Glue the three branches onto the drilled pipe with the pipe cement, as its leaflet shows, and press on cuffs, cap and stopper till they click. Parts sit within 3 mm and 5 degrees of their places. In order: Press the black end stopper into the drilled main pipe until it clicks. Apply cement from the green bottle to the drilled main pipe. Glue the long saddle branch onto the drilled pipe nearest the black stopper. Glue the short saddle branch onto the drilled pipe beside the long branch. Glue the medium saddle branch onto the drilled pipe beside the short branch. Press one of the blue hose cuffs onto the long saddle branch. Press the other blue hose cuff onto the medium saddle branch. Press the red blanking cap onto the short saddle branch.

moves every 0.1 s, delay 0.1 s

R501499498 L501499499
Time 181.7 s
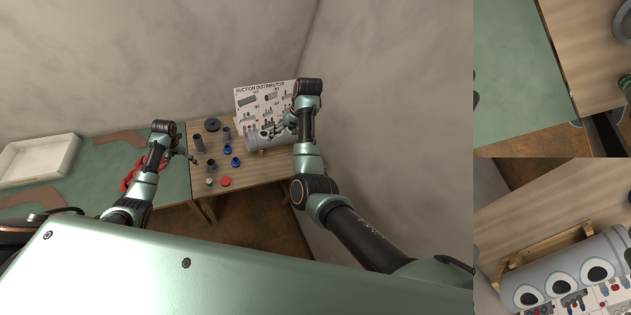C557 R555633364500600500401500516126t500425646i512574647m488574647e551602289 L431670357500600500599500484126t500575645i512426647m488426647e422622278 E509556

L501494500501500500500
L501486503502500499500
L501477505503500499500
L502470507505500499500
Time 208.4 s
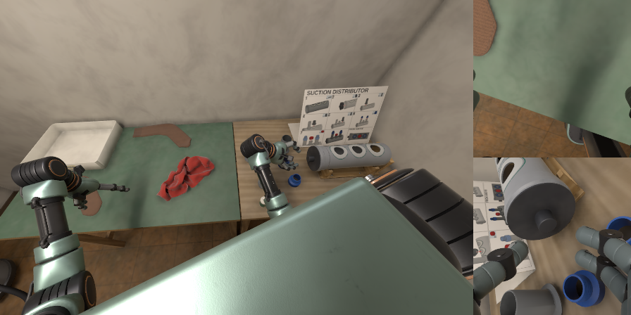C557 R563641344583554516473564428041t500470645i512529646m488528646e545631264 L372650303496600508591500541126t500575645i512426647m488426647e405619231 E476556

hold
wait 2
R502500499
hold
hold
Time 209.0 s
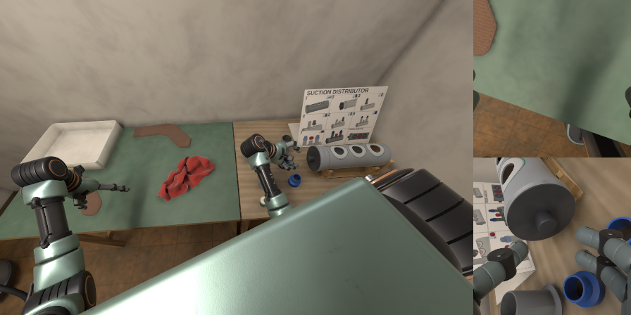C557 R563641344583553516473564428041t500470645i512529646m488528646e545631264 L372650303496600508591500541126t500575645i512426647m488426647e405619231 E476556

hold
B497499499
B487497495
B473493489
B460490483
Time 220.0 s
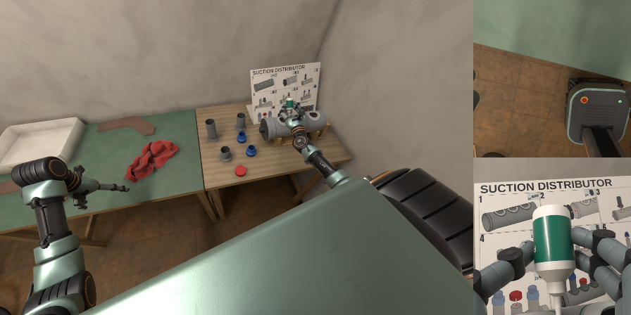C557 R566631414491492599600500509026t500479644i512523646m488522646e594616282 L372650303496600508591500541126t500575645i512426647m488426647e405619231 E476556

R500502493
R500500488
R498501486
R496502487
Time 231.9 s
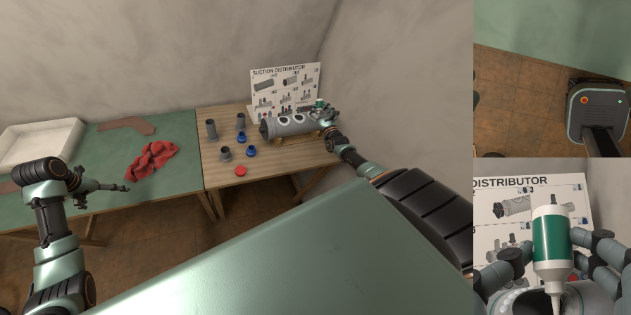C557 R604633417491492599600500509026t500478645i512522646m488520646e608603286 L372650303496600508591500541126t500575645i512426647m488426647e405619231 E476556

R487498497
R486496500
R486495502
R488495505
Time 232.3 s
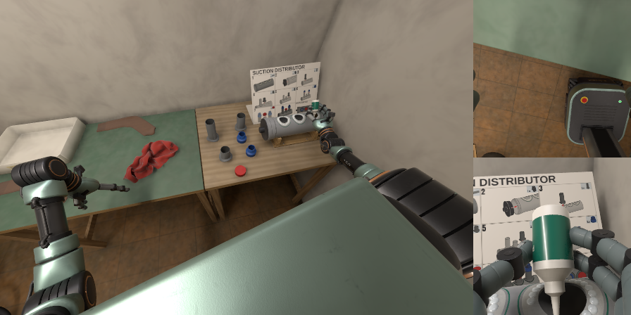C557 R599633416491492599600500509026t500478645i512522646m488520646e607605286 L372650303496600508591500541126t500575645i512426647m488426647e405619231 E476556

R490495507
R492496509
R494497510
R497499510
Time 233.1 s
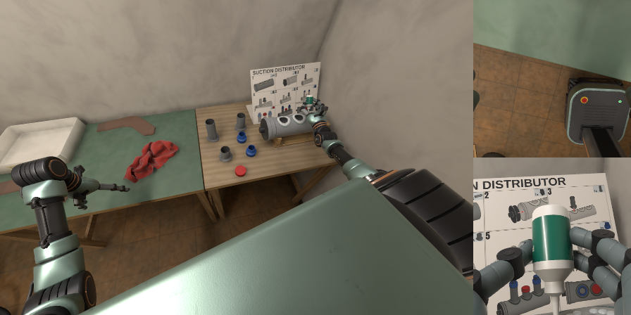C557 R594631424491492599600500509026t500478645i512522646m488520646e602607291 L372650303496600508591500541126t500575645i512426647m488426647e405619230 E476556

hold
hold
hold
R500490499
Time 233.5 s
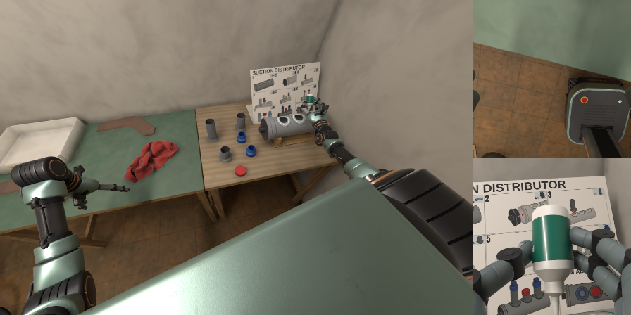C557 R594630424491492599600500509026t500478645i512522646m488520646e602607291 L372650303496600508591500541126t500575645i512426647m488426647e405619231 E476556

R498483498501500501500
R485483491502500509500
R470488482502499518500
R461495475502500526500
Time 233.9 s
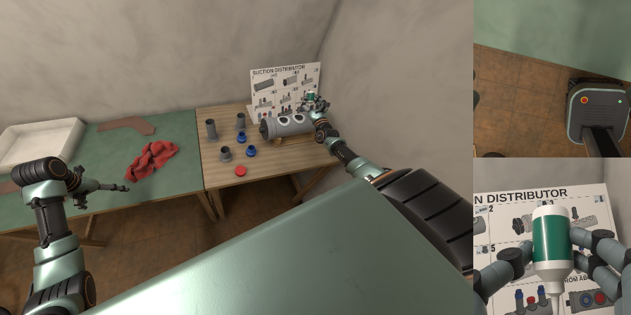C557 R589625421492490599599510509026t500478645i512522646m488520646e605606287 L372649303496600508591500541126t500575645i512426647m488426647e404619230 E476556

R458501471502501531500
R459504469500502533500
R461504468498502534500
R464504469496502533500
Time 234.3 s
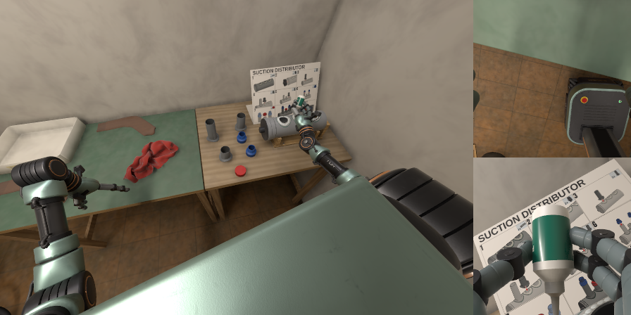C557 R572626409500487599584554507026t500478645i512522646m488520646e599615277 L372650303496600508591500541126t500575645i512426647m488426647e405619231 E476556

R464505470494501533500
R465505472492500532500
R465506473490499533500
R465507473489499533500
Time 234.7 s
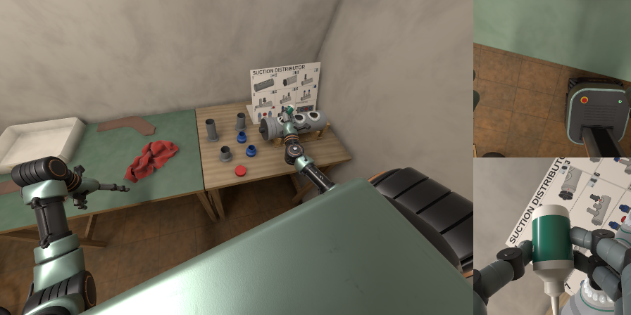C557 R556629396505500600547588497026t500478645i512522646m488520646e590622267 L372650303496600508591500541126t500575645i512426647m488426647e405619231 E476556

R466509473488499531500
R466512474487499530500
R465513475486498530500
R465515475485498530500
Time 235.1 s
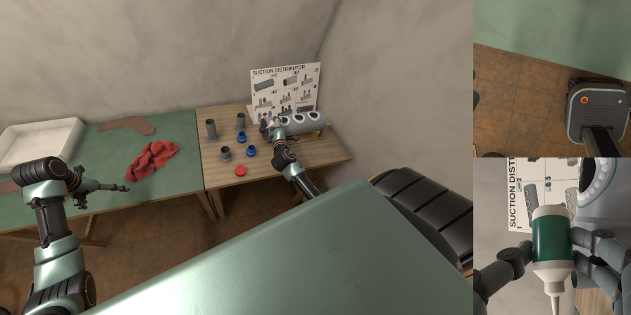C557 R541634385500521598500598479026t500478645i512522646m488520646e580627258 L372650303496600508591500541126t500575645i512426647m488426647e405619231 E476556

R465517475484498529500
R463519474482497528500
R462521474480497527500
R461523473479496526500
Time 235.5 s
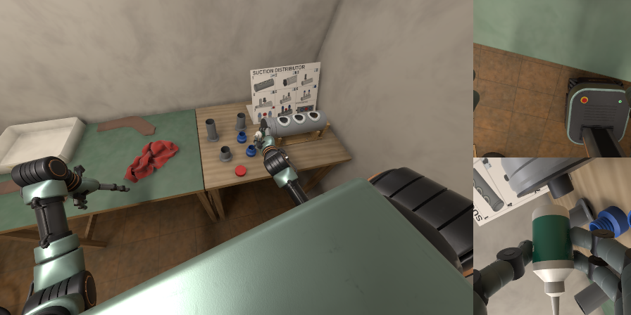C557 R524643373483542589461580455026t500478645i512522646m488520646e569629251 L372650304496600508591500541126t500575645i512426647m488426647e405619231 E476556

R460524472479496524500
R460524471478495522500
R460524471478494520500
R461525470478493518500
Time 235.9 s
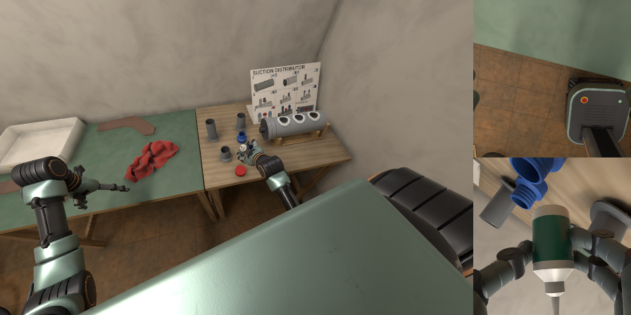C557 R505654361460558571441543431026t500478645i512522646m488520646e561630247 L372650304496600508591500541126t500575645i512426647m488426647e405619231 E476556

R463523471480493515500
R470520475483494512500
R476517478485494509500
R484513484489495506500
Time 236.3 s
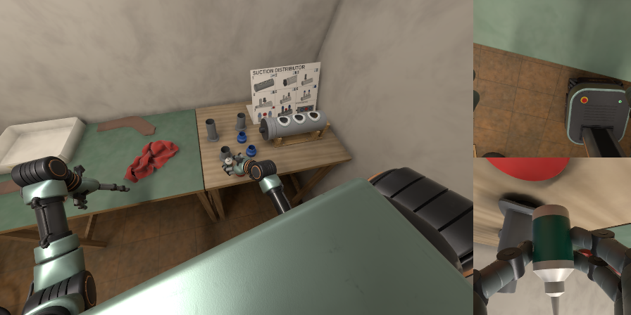C557 R489664348441564549442509419026t500478645i512522646m488520646e554630247 L372650304496600508591500541126t500575645i512426647m488426647e405619231 E476556

R489509489493497504500
R495504494
R499500497499499501500
hold
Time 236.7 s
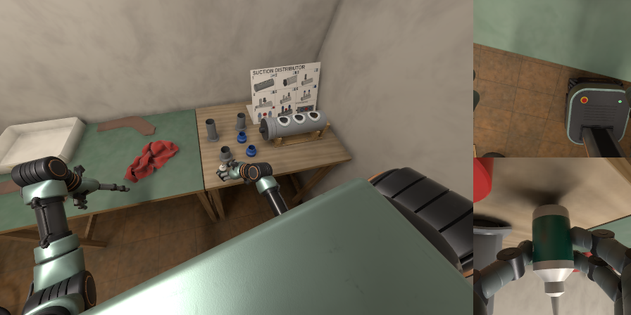C557 R484667344436565541445499416026t500478645i512522646m488520646e553630247 L372650303496600508591500541126t500575645i512426647m488426647e405619231 E476556

hold
hold
hold
R502500500
hold
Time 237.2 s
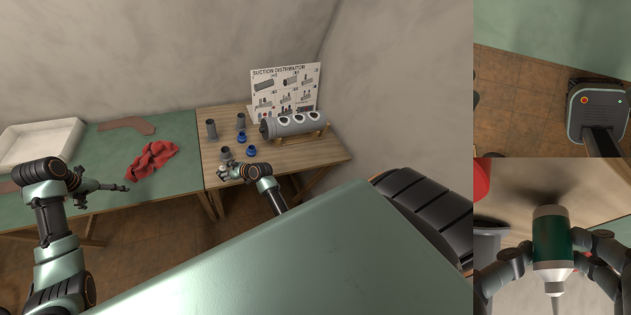C557 R484667344436565540446498416026t500478645i512522646m488520646e553630247 L372650303496600508591500541126t500575645i512426647m488426647e405619231 E476556

hold
R501499500
hold
hold
R501501499
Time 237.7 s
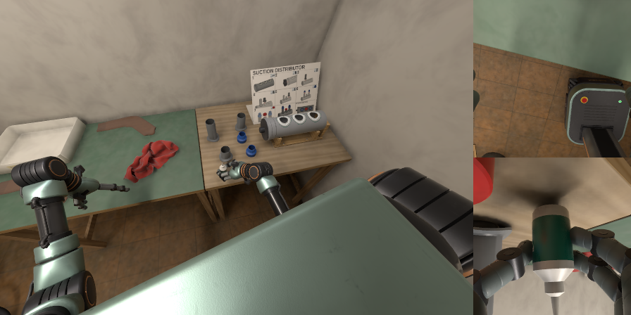C557 R485667344436565540446498416026t500478645i512522646m488520646e554630247 L372650303496600508591500541126t500575645i512426647m488426647e405619231 E476556

R501503499
R501504499500501500500
R501504499
R500503499
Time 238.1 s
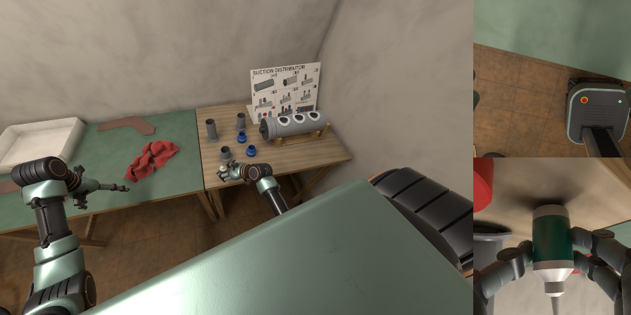C557 R485669344436565541445498417026t500478645i512522646m488520646e554630247 L372650304496600508591500541126t500575645i512426647m488426647e405619231 E476556

R500503499
R501503500
hold
R501499499
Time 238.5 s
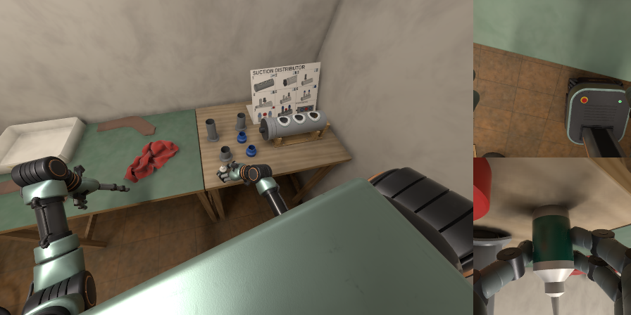C557 R484670344436565541445499417026t500478645i512522646m488520646e554630247 L372650304496600508591500541126t500575645i512426647m488426647e405619231 E476556

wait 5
Rt500525490i500477491m500483494
Rt500511497i500490497m500493498
Rt500499500i500501500m500501500
Rt500498500i500502500m500502500
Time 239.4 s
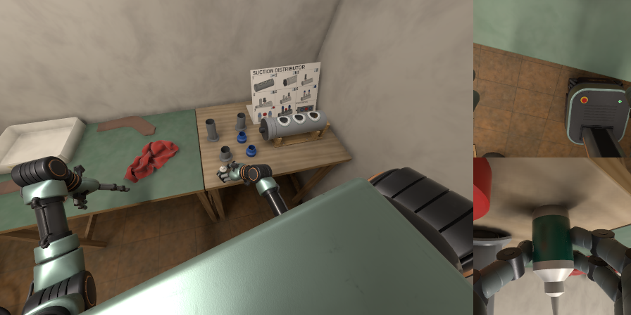C557 R484670344436565541445499417029t500476645i512523646m488522646e553630247 L372650304496600508591500541126t500575645i512426647m488426647e405619231 E476556

Rt500498500i500503500m500503500
Rt500497500i500503500m500503500
Rt500489500i500510500m500511500
Rt500483500i500517501m500518501
hold
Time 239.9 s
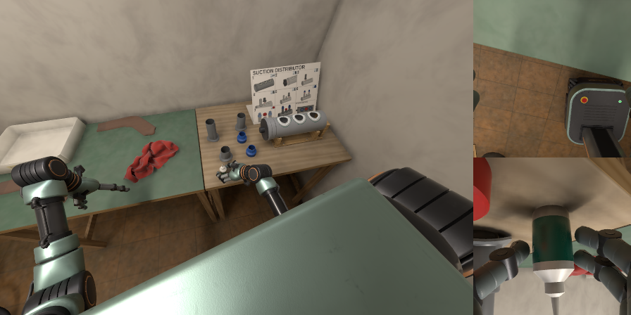C557 R484670344436565541445498417050t500465646i512533646m488532647e553630247 L372650304496600508591500541126t500575645i512426647m488426647e405619231 E476556

hold
hold
hold
Rt500499500
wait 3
R502499499
R506494496
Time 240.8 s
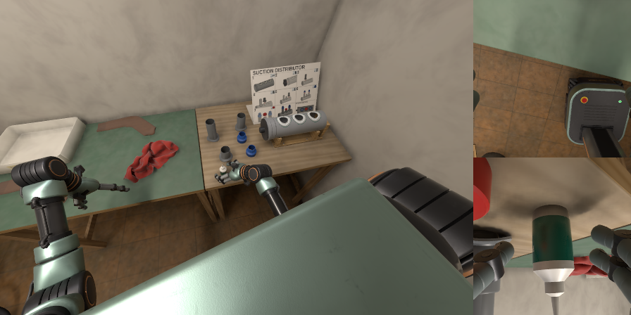C557 R485670344436565541445499417067t500457645i512542647m488541647e554630247 L372650304496600508591500541126t500575645i512426647m488426647e405619231 E476556

R512487492
R515478492499500502500
R512470494497501504500
R495470508494502506500
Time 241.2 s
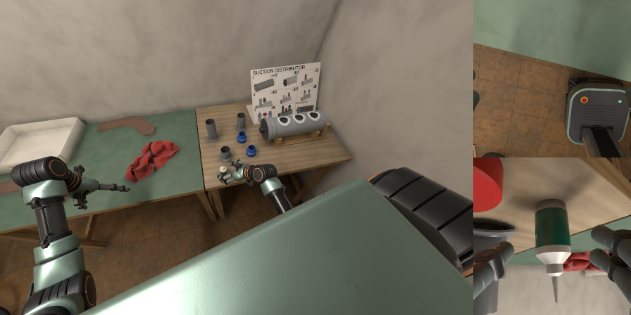C557 R489663342435565540445497417067t500457645i512542647m488541647e561629246 L372650304496600508591500541126t500575645i512426647m488426647e405619231 E476556

R476473527493503508500
R470478543495504505500
R476482549497504500500
R483484553499504496500
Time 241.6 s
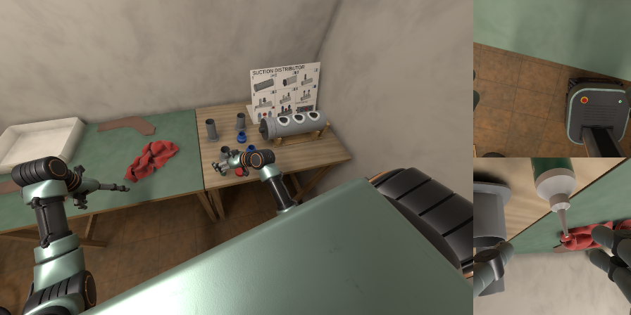C557 R480652355432563539441485421067t500457645i512542647m488541647e550631264 L372650304496600508591500541126t500575645i512426647m488426647e405619231 E476556

R488486554500505492500
R490486554500506491500
R492488550499506491500
R493489544500506491500
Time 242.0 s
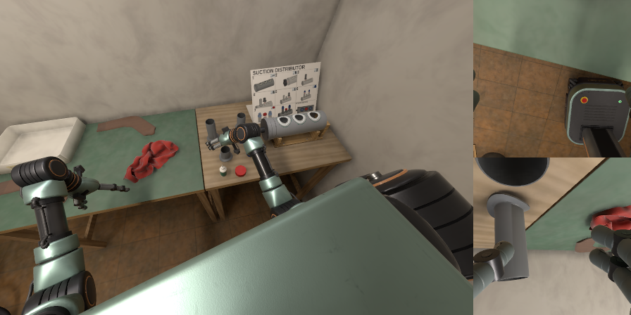C557 R474647379443570542434491425067t500457645i512542647m488541647e538626287 L372650303496600508591500541126t500575645i512426647m488426647e405619230 E476556

R495489537500506492500
R497491526500505494500
R498493518501503495500
R499495510
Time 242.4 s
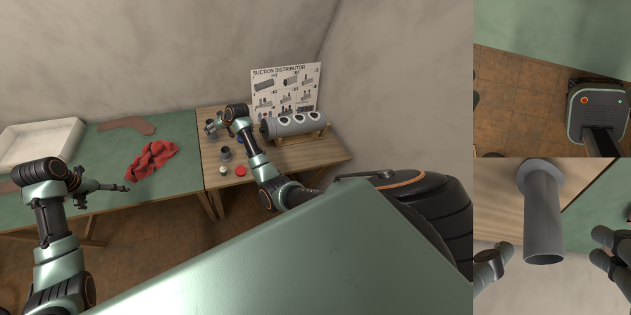C557 R472643394454576546428499431067t500457645i512542647m488541647e531619298 L373650303496600508591500541126t500575645i512426647m488426647e405619230 E476556

hold
R502499499500501500500
hold
hold
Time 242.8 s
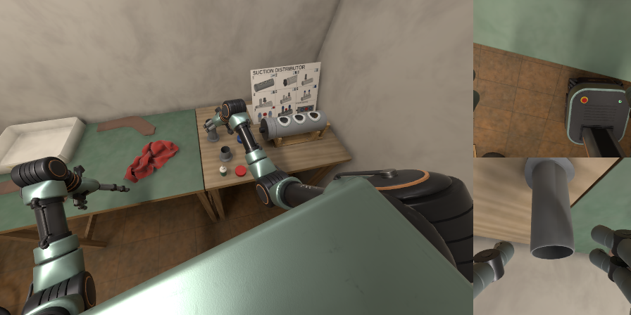C557 R472643396456577547427500432067t500457645i512542647m488541647e531618299 L372650303496600508591500541126t500575645i512426647m488426647e405619230 E476556

R497506503t500503500i500498500m500498500
R493512506t500504500m500497500
R492513507t500512499i500491499m500491499
R493512507t500504499i500497499m500497499
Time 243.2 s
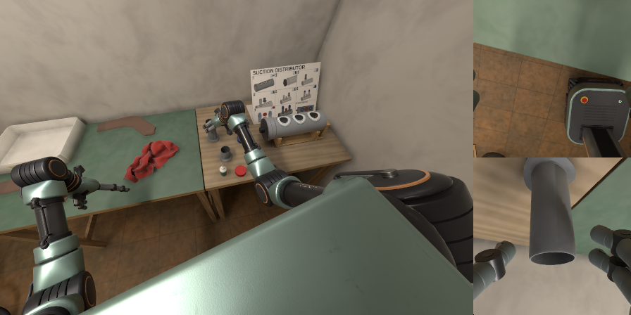C557 R470646398456577547427500432062t500460645i512540647m488539647e529617300 L372650303496600508591500541126t500575645i512426647m488426647e405619230 E476556

R494512507t500497500i500501500m500501500
R495510506i500503500
R496508505
R496507504
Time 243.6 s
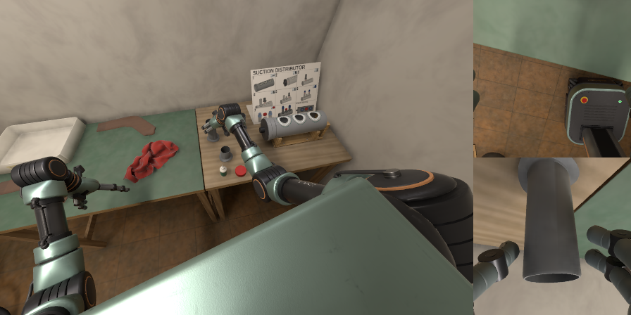C557 R467652401456577547427500432061t500460645i512539646m488538647e528615303 L372650303496600508591500541126t500575645i512426647m488426647e405619230 E476556

R498503502m500501500
hold
hold
hold
hold
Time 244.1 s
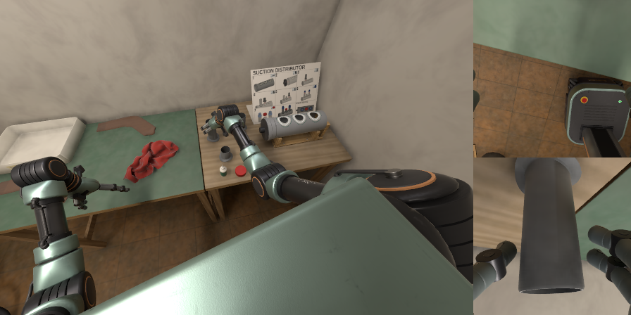C557 R466653402456577547427500432062t500460645i512539646m488539647e527614303 L372650303496600508591500541126t500575645i512426647m488426647e405619230 E476556

Rt500508500i500492500m500492500
Rt500512500i500488500m500488500
Rt500512500i500488500m500488500
Rt500504499i500497499m500497499
Rt500513497i500490498m500491498
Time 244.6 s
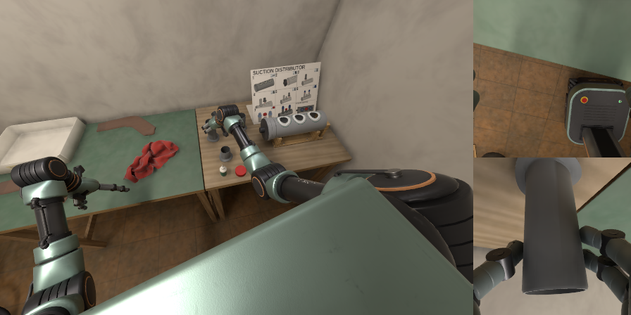C557 R466653402456577547427500432045t500468646i512530647m488530647e527614303 L372650303496600508591500541126t500575645i512426647m488426647e405619230 E476556

Rt500525491i500481495m500482495
R501499499t500531488i500475493m500477493
hold
Rt500531488i500473492m500475492
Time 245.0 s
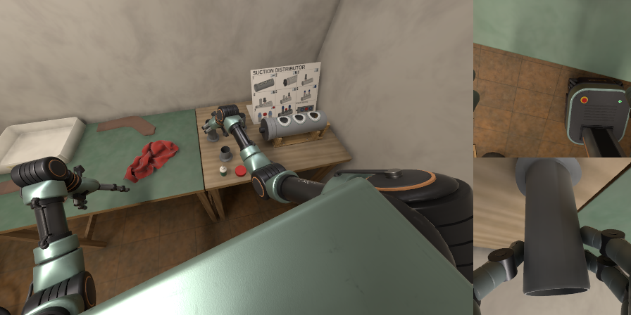C557 R466653402456577547427500432041t500471645i512530646m488529646e527614303 L372650303496600508591500541126t500575645i512426647m488426647e405619230 E476556

hold
hold
R501489499
R502479500
R511471502499503502500
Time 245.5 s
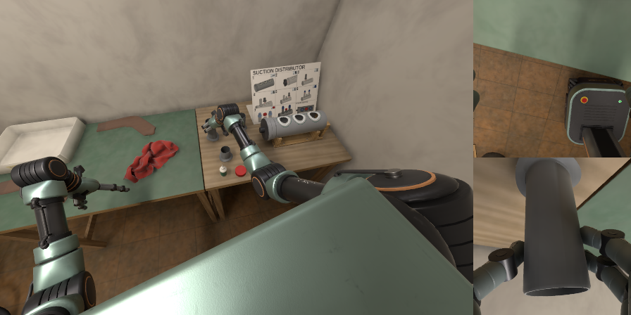C557 R466649402456577547427500432041t500471645i512530646m488529646e527614303 L372650303496600508591500541126t500575645i512426647m488426647e405619230 E476556

R523468504497507504500
R536469505496510505500
R547470506495513506500
R551473505495514505500
